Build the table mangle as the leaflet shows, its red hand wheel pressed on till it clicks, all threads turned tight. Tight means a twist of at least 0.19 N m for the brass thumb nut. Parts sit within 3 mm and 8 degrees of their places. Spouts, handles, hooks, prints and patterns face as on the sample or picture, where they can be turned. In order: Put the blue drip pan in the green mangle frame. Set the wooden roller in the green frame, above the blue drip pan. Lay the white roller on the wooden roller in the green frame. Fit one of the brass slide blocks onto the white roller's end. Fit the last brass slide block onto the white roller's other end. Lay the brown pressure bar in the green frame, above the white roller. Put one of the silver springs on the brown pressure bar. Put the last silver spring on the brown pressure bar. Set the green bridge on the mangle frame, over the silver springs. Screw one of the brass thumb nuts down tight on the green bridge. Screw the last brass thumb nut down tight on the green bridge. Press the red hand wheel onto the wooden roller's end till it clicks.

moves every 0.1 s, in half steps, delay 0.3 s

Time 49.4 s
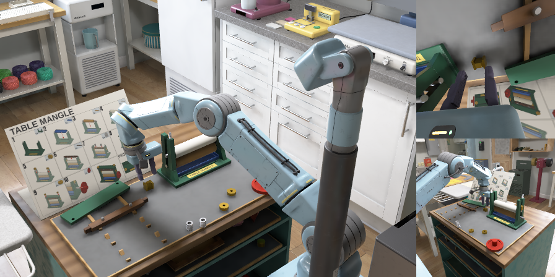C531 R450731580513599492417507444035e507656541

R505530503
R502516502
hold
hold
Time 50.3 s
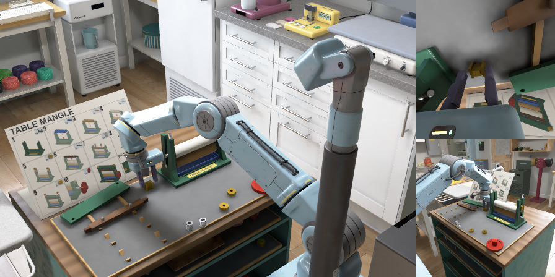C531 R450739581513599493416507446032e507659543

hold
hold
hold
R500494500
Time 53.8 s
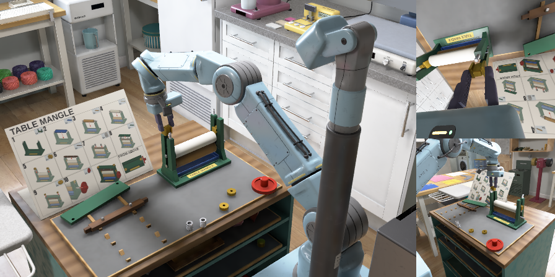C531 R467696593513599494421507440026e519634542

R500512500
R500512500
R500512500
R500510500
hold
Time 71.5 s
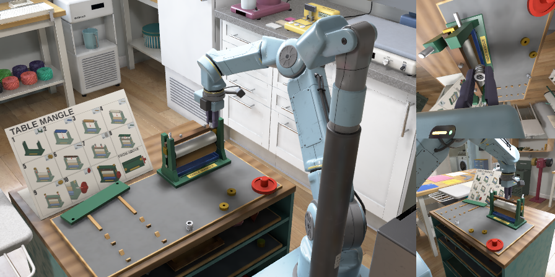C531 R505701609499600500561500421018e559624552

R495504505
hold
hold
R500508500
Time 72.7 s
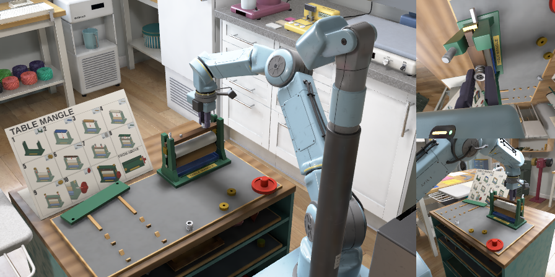C531 R500706615499600500561500421018e553634558

R500502500500500500509
hold
hold
hold
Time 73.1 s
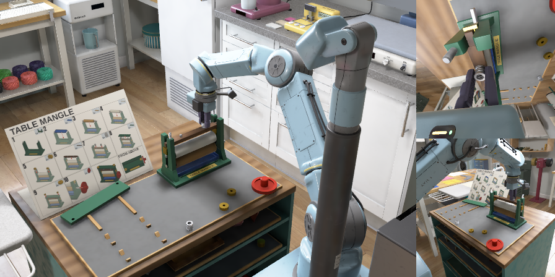C531 R500706615499600500561500421018e553634559

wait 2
R502496498
R503488495
R503466495
R501448492500500500505
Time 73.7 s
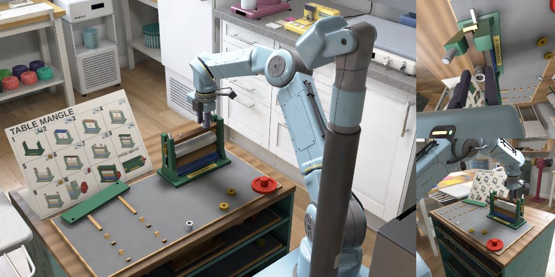C531 R500707615499600500561500421027e553634559

R495448466
R490466435
R487494413
R488522405
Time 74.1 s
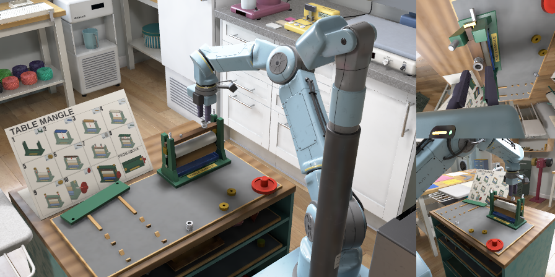C531 R500698613499600500561501421031e554631556

R487540401
R485542401
R486544403
R486544405
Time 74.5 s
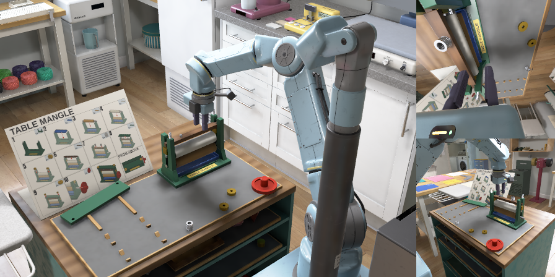C531 R498699595500600500561500421032e556621547

R488544405e489486479
R488542403e483488482
R488544405e477490479
R486544405e468492478
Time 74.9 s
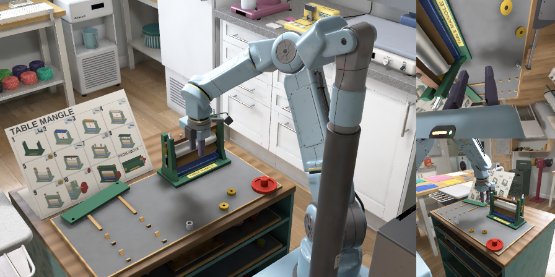C531 R494710571500600500561501421032e554615540

R486544405e463496479
R488546405e457500480
R487550413
R488552421
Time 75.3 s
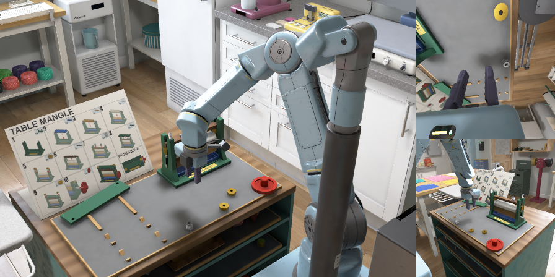C531 R492719553500600500561501421032e550613536

R492544445
R498534470
R501520490
hold
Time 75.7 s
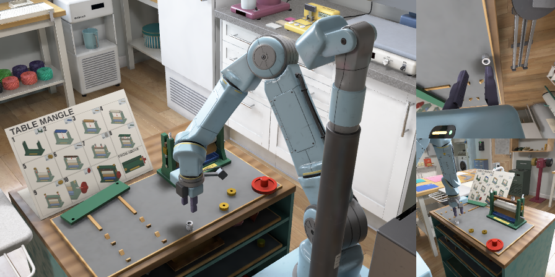C531 R489730535500600500561500421032e539614532

R500500500
hold
hold
hold
hold
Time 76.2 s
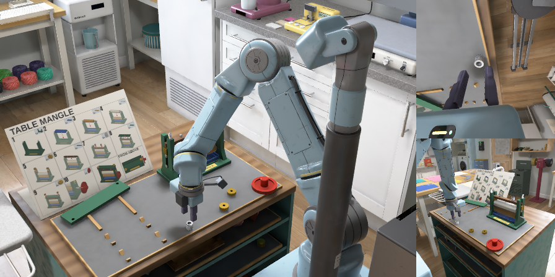C531 R489733533499600500561501421032e535616532

R498498500
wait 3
R500514500
R500526500
R498534500
R498534500
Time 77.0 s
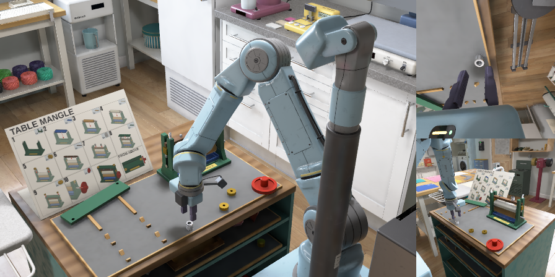C531 R489733533499600500561501421032e535615532

R498530502
R497520505
R498510502
hold
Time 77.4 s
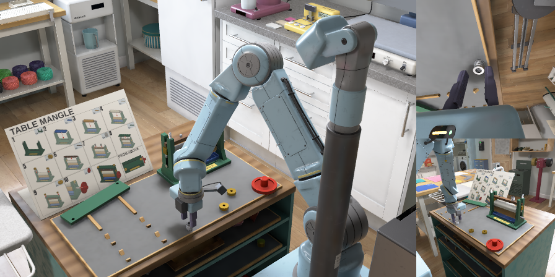C531 R488740533499600500561500421032e530619533

hold
R500498500502500500484
hold
R500500500
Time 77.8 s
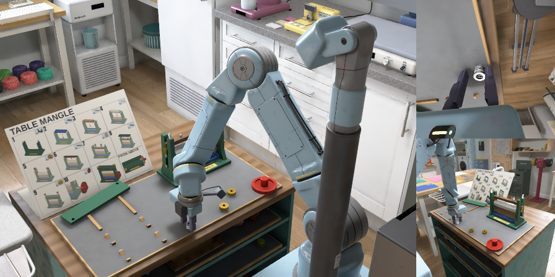C531 R488742533499600500561501421032e528621534

hold
R500500500500500500497
hold
hold
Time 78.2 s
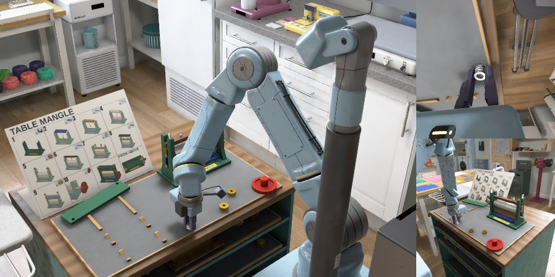C531 R488742533500600501561501421018e528621533

R500488500
R499472504
R502454530
R505444558
R508438578
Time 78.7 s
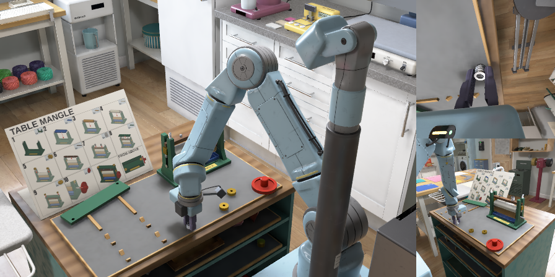C531 R488741533500600501561501421018e528620533

R506440584
R507440588
R507440590
R507440588
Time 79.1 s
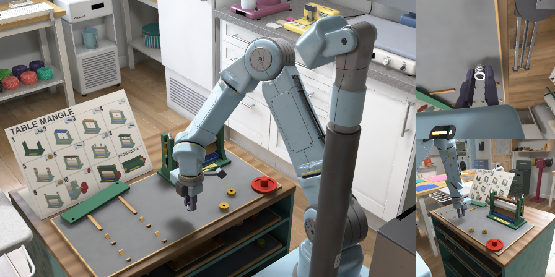C531 R489730544500600501561501421018e540616536

R505442586
R505442588
R501444589
R492448594
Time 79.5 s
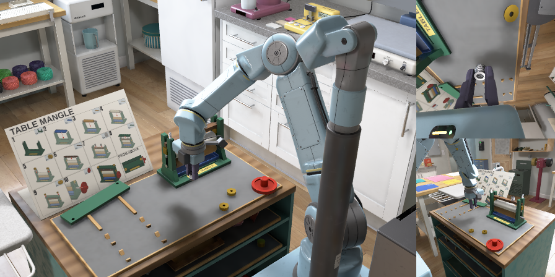C531 R490716563500600501561501421018e549615539

R482458594
R467476588e472548543
R455490579e460558544
R460506557
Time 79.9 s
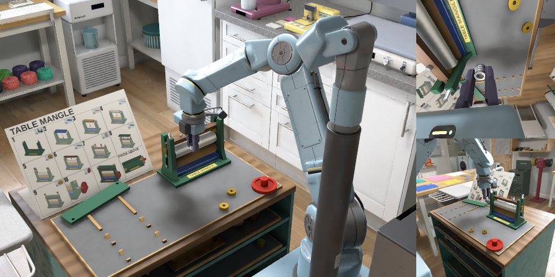C531 R490704582500600501561501421018e552618543

R473512534
R486508516
hold
hold
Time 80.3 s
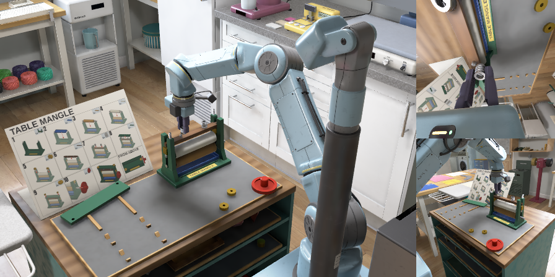C531 R482701599500600500561500421018e545628551

hold
hold
R500508500
R500516500
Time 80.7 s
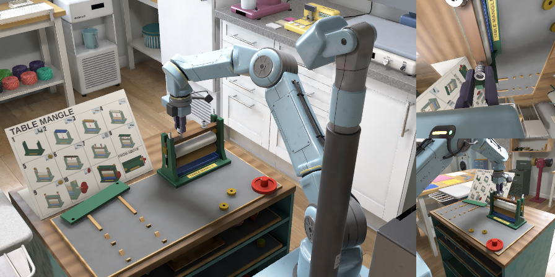C531 R481702601500600501561501421018e543631553

R500520500
R500518500
R500512500
hold
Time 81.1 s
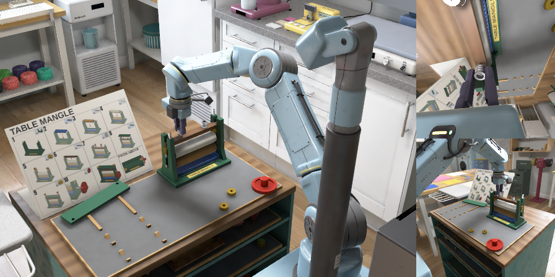C531 R481704601500600501561501421018e543631553

hold
R500502500500500500509
hold
R500500500
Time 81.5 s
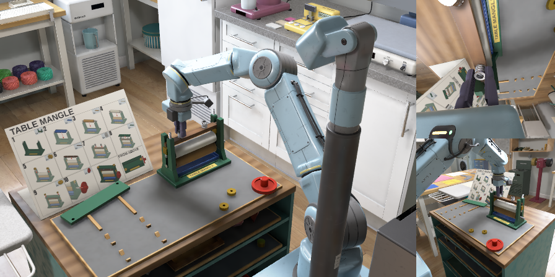C531 R481706601499600501561501421018e543632554

hold
hold
hold
R502496498
R503488495
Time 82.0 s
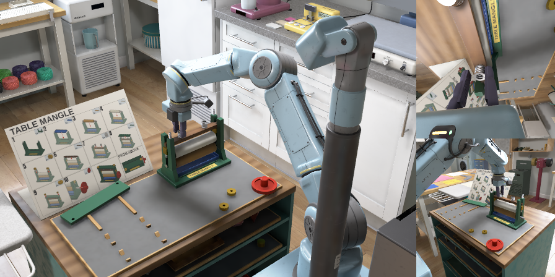C531 R481706601499600501561501421027e543632554

R503466495
R497446496
R480432487500496500500
R460436474500492500539
R439472459500492500500
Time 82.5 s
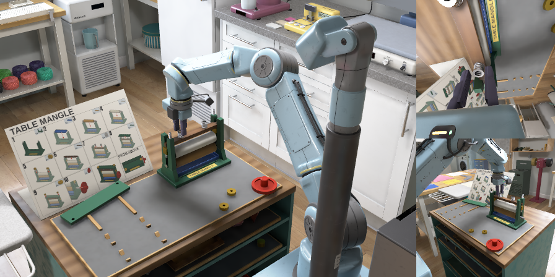C531 R481703600500600501561501421027e543630552

R423508447500492500500
R419534443498494498500
R421544445500494500500
R421550447500494500500e447534498
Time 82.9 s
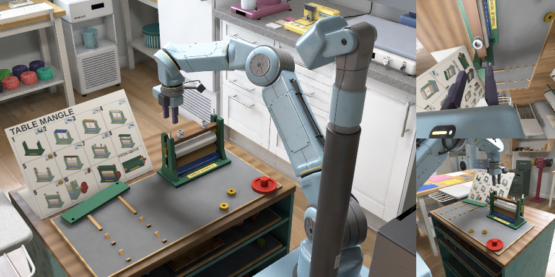C531 R473691595499600501564501423041e539627548

R423548447500494500500
R423548447500496500500
R423546447500496500500
R421548447500494500500
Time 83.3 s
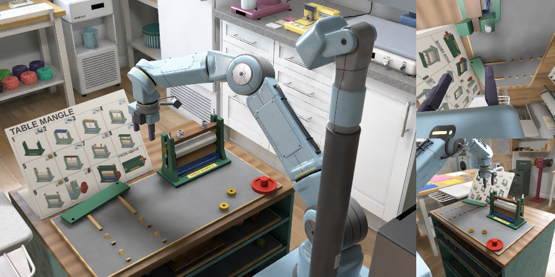C531 R456700583500600500568501427066e527633546

R424550449500494500500
R428556448500494502500
R432562451500494502500
R443570460500494500500
